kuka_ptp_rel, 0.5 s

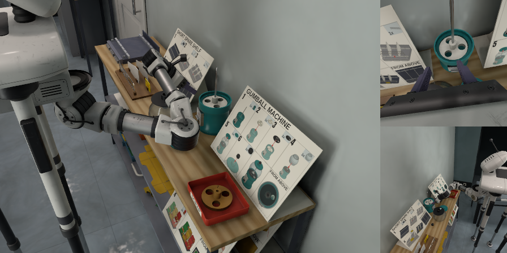R joints 41 81 -77 134 -134 103 81, 711 135 201, 71 -1 -71, -1 -100 0, 63. Torso joints 679. Camera 197 -964 909, 34 72 -60, 91 -42 0

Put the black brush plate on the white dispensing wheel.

PTP_REL {A1 -13.75, A2 19.27, A3 -4.56, A4 1.73, A5 17.54, A6 5.13, A7 31.75}
